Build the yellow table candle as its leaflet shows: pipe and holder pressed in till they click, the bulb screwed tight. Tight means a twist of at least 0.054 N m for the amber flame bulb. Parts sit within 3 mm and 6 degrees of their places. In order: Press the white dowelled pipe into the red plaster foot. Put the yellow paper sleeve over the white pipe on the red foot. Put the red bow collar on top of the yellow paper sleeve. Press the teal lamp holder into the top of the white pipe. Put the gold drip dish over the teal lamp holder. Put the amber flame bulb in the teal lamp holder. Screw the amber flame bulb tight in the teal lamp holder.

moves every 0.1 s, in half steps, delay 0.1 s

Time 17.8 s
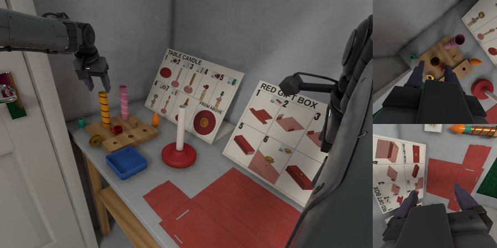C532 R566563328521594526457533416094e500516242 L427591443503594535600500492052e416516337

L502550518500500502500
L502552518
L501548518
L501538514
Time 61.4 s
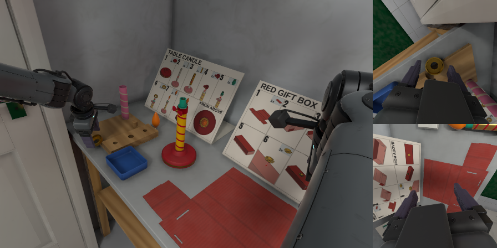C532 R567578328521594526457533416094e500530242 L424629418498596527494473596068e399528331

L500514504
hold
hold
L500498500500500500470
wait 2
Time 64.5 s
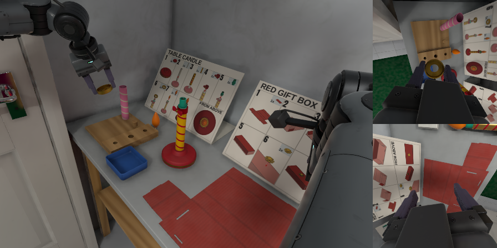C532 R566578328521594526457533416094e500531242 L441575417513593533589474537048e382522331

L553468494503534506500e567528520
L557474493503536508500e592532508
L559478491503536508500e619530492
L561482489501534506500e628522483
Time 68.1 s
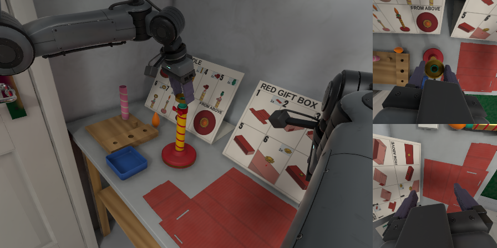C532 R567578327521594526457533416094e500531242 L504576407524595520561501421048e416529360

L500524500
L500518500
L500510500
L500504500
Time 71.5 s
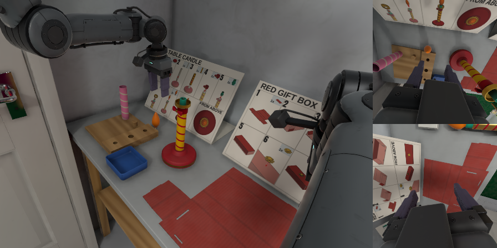C532 R566578328521594526457533416094e500531242 L481589441505600504570500428053e428524374

L488550523496496504500
L495536510498498502500
L498518502
L500504500500500500500
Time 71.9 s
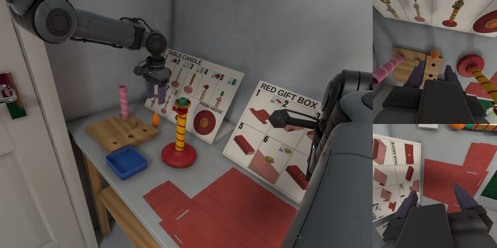C532 R566578328521594526457533416094e500531242 L478600447500600500572500430053e427520383

L500500500
hold
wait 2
R500504500 L500506500
R500518500e500518500 L500518500e500518500
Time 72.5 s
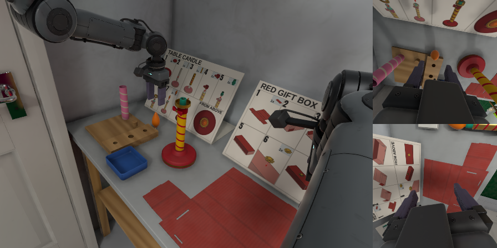C532 R567578328521594526457533416094e500531242 L478601447500600500572500430053e427519384

R500532500e500534500 L500530500e500534500
R498536500e500540500 L498536498e500540498
R500528500e500530500 L500528500e500532498
Re500516500 L502514500e502516500
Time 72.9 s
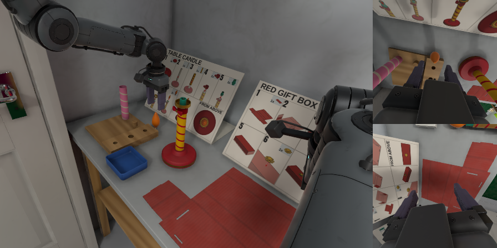C532 R566584328521594526457533416094e500536242 L478607447500600500572500430053e427525384

hold
hold
R500502500
hold
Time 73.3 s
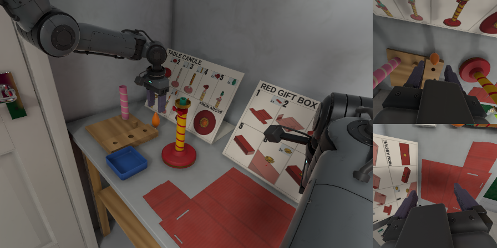C532 R567586328521594526457533416094e500538242 L478609447500600500572500430053e427527384

L498502500
L498512500
L498524500
L500540500500498500500
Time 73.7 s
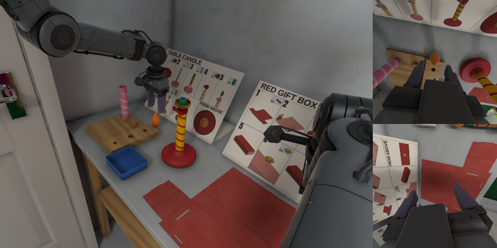C532 R567586328521594526457533416094e500538242 L478611447500600500572500430053e427527384

L500552500
L500556500
L500552500500500500500
L500542500
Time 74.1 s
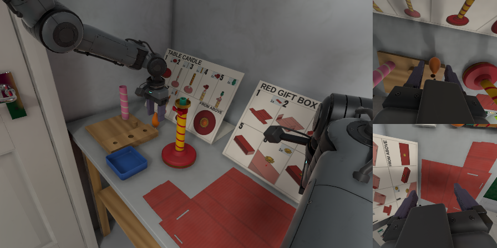C532 R567586328521594526457533416094e500538242 L478622447500600500572500431053e430524388

L500528500
L500514500
hold
hold
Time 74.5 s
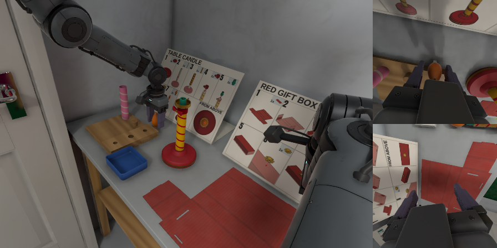C532 R567586328521594526457533416094e500538242 L477627447500600500572500431053e433523389

L502500500500500500475
hold
hold
hold
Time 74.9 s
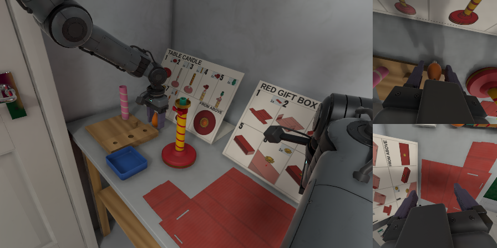C532 R567586328521594526457533416094e500538242 L478627447500600500572500431053e433523389

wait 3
L500500500500500500496
L500500500500500500496
hold
hold
R500498500 L500496500
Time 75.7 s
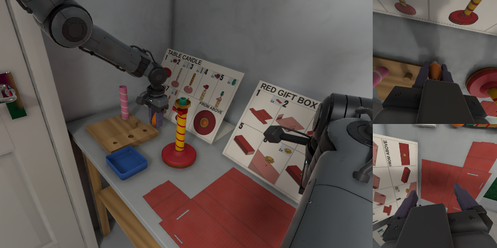C532 R567586328521594526457533416094e500538242 L478627447500600500572500431031e433523389

R500486500e498486500 L500486500e498486500
R500470500e500468500 L498472502e500468502
R500458502e500460500 L500458502e498460500
R500450500e498460504 L500448500e490464495
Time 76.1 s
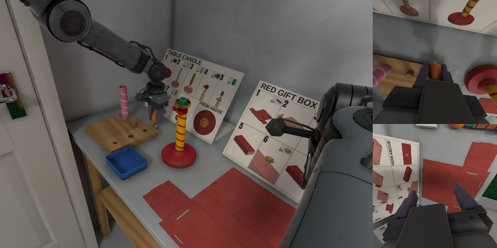C532 R567580328521594526457533416094e500533242 L478621447500600500572500431031e433518389

R500454500e498460502 L498454498e494464496
R500460500e500460500 L498460498e500460500
R500462500e500460500 L502462500e502458500
R500458500e500460500 L502458502e500460500
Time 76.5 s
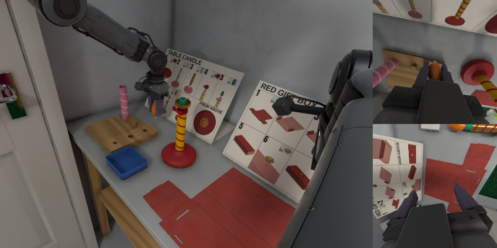C532 R567571328521594526457533416094e500526242 L478612447500600500572500431031e432511388

R500460500e500460500 L500460500e498460500
R500470498e502460498 L498470500e504458502
R500486500e504470496 L500484500e510464505
R500496500 Le506484502
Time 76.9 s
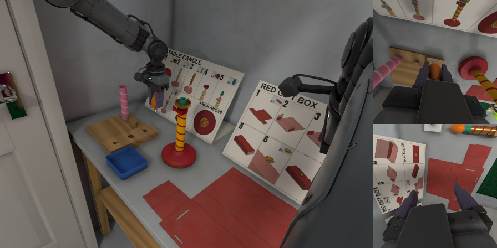C532 R566564328521594526457533416094e500516242 L478605447500600500572500431031e433500389

hold
hold
hold
L500482500500494500500
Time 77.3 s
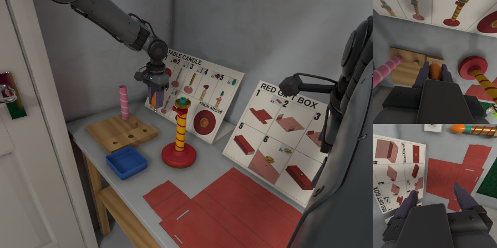C532 R567563328521594526457533416094e500516242 L478605447500600500572500431031e433500389

L500464498500486500500
L500452498500476500500
L502442496500468500500
L504438494500464500500
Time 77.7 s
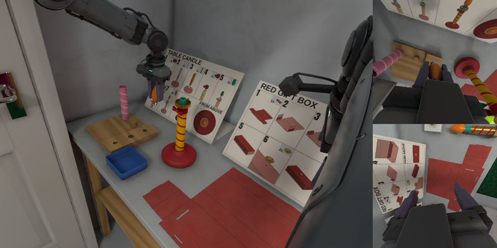C532 R566563328521594526457533416094e500516242 L478596447500600500581500442031e429503385

L505438490500462500500
L507438489498462500500
L507438487498464502500
L509440485500464502500
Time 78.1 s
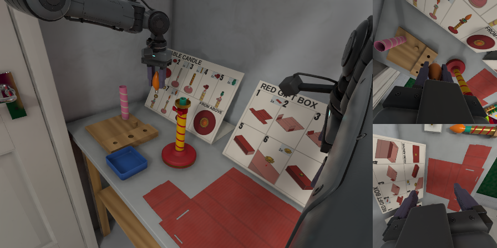C532 R566563328521594526457533416094e500516242 L479580444500600500595500470031e430509374

L512442481500462500500
L514444477498462500500
L516444475498464500500
L518446471500464502500
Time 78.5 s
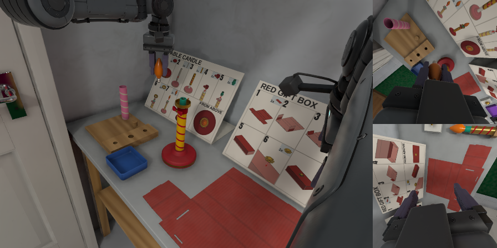C532 R567563328521594526457533416094e500516242 L482567440501600500600499498031e435511366

L521450468500464502500
L525454466500464500500
L525456462500464500500
L528464456500464500500
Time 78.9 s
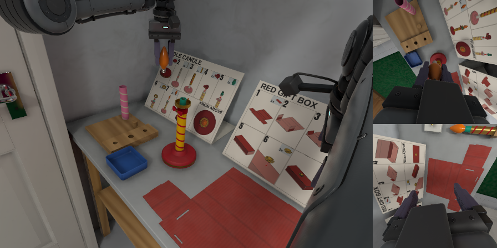C532 R567563328521594526457533416094e500516242 L487557432500600500596500526031e438512359

L532474452500464500500
L532484450498464500500
R500500500 L532494449498464500500
L535508447500464500500
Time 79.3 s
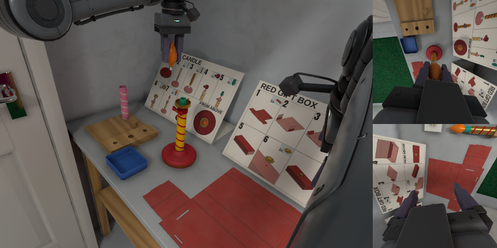C532 R567563328521594526457533416094e500516242 L494553421500600500585500552031e438514354

L534518449500464500500
L530526452500464500500
L528530458500464500500
L521530466500470500500
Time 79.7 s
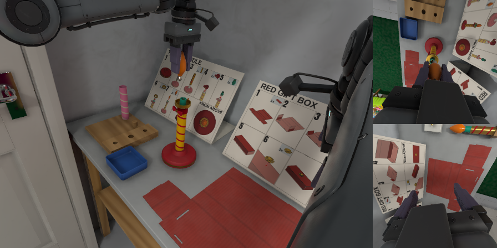C532 R567563328521594526457533416094e500516242 L501558410499600500567501574031e434515351

L516524475500470498500
L509514487500444498500
L502506496500416500500
L500500500500402500500
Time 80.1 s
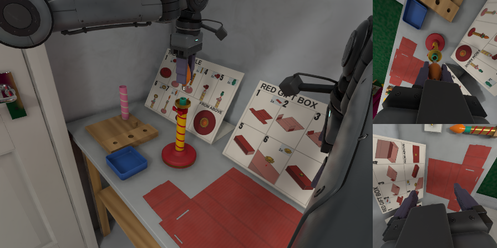C532 R567563328521594526457533416094e500516242 L503562407500600500530500595031e432515352

L500498500500398500500e495500508
L500500500500398500500
L500500502500398500500
L500498502500398500500e497494534
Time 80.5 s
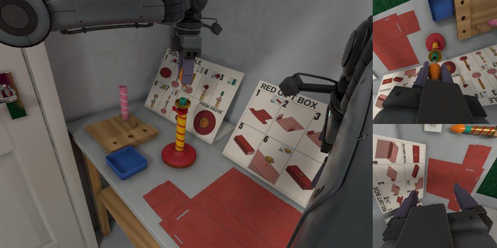C532 R567563328521594526457533416094e500516242 L503562407500600500453500589031e431515354

L502498500500406500500e502490544
L500500500500442502500
hold
L498502500500498500500
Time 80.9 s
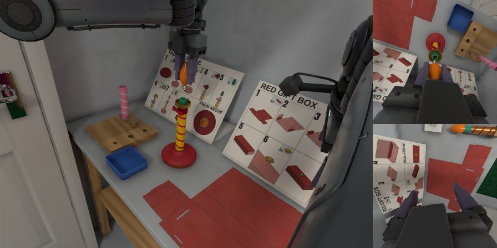C532 R567563328521594526457533416094e500516242 L503561407500600500419500559031e432513360

hold
hold
hold
L500508498
L498518498
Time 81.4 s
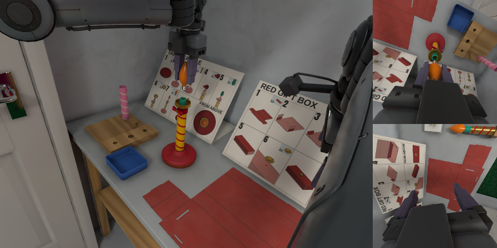C532 R567563328521594526457533416094e500516242 L503561407500600500419500559031e431513360

L498524498
L500524500e510500497
L500520500e512498501
L502514500
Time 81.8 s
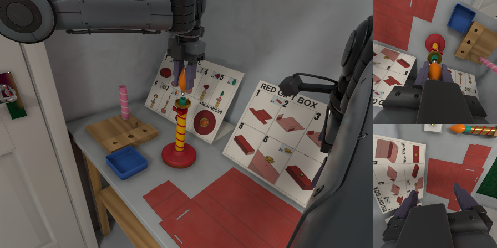C532 R566564328521594526457533416094e500516242 L503567407500600500419501559031e434514358

L500516500
L500520500
L500514500
hold
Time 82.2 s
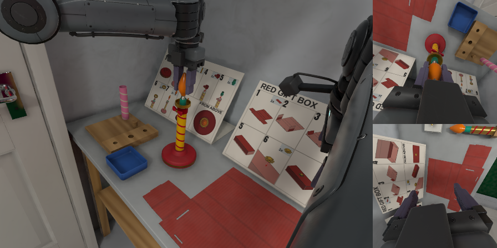C532 R566563328521594526457533416094e500516242 L503571407500600500419500559031e435514356

L500502500
hold
L500502500502504500500
L500502500500526500500
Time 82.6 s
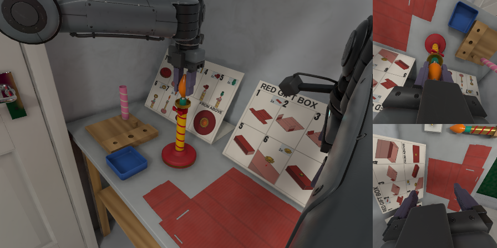C532 R567563328521594526457533416094e500516242 L503571407500600500420500560031e435514356

L500502500500552500500
L500502500500576500500
L500502500500594500500
L500502498500602500500
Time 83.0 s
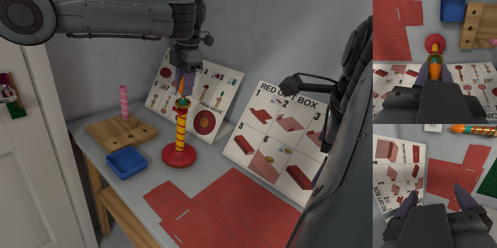C532 R567563328521594526457533416094e500516242 L503571407500600500462500593031e434514354

L500502498500602500500
L500502498500602500500
L500502498500602500500
L500502498500600500500
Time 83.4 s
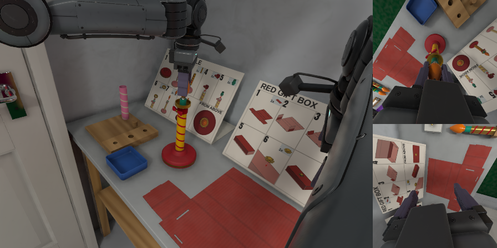C532 R566563328521594526457533416094e500516242 L503571407499600500539500592031e432515353

L500502498500600498500
L500502498498600498500
L500502498500600500500
L500502498500600500500
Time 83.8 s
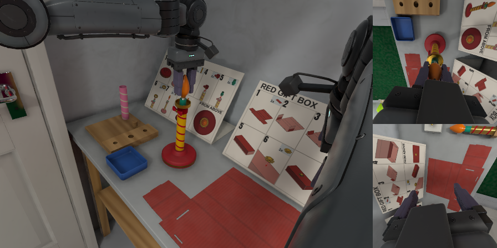C532 R567563328521594526457533416094e500516242 L503571407500600501592500539031e431515351

L500502498500600500500
L500502498500600500500
L500502498498600500500
L500502498498600500500
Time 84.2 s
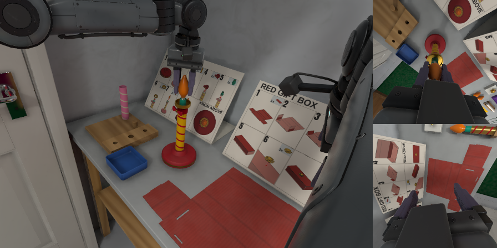C532 R566563328521594526457533416094e500516242 L503571407500600501593500463031e433515351

L500502498500600500500
L500502498498600500500
L498502498498600500500
L498502498498600500500e521494514
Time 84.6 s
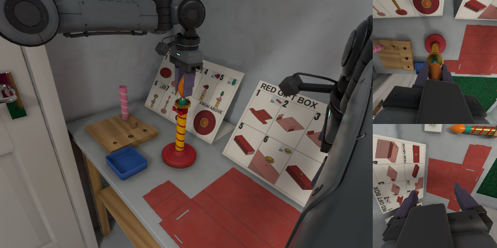C532 R567563328521594526457533416094e500516242 L503571407500600500549500413031e434514352

L500502500498600500500
L500502500498598502500
L498502498500600502500
L498502500500600500500
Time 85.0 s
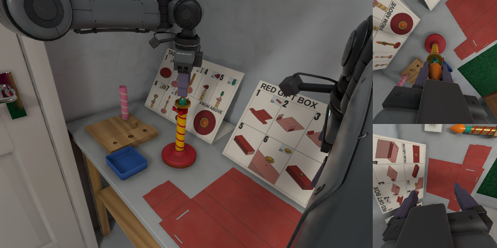C532 R567563328521594526457533416094e500516242 L503571407500600501465501406031e439513356

L498502500498600500500e509496507
L500502500498600502500e504500500
L500502500500598502500e500500500
L500502500500584500500
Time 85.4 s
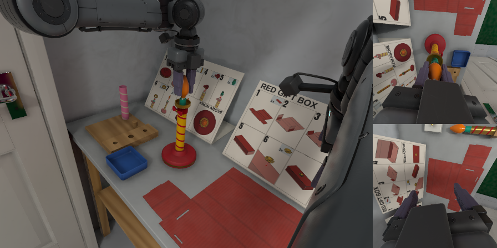C532 R567563328521594526457533416094e500516242 L503571407500600500410500457031e440512357

L498502500500566500514e500500502
L498502500500536500513
L500502500500510500500
L500502500
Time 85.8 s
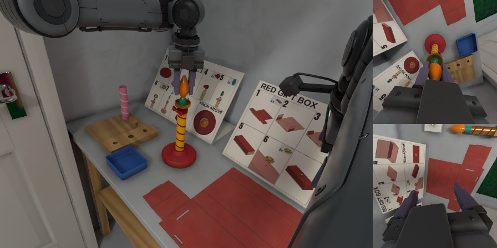C532 R567563328521594526457533416094e500516242 L503571407500600500401500486037e440512357

hold
L500500500500500500500
L500500500500496500500
L500498500500474500500
L500498500500446500500
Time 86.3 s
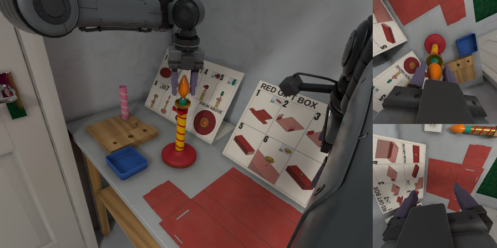C532 R567563328521594526457533416094e500516242 L503572407500600500401500485044e440512358

L500500500500422500500
L500500500500406500500
L500500500500402500500
L500500500500402500500
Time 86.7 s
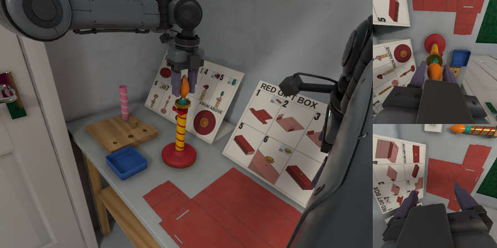C532 R567563328521594526457533416094e500516242 L503571407500600500431500428044e437514353

L500500500500400500500
L500500500500400500500
L500500500500400500500
L500500500500400500500
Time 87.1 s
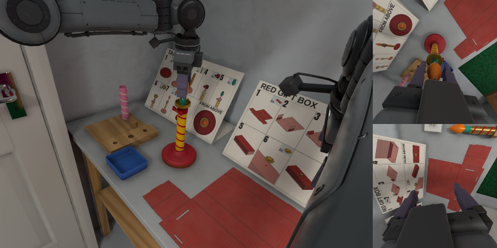C532 R567563328521594526457533416094e500516242 L503571407500600499500499400044e434514351

L500500500500400500500
L500500500500400500500
L500500500500400500500
L500500500500402500500
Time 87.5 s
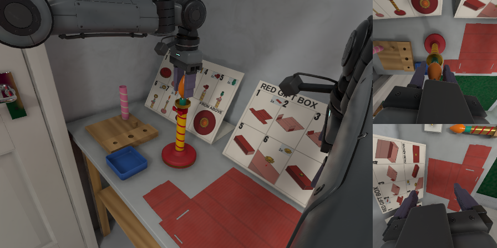C532 R566563328521594526457533416094e500516242 L503571407500600500563499423044e432515350

L500500500500402500500
L500500500500400500500
L502500500500400500500
L502500500500400502500
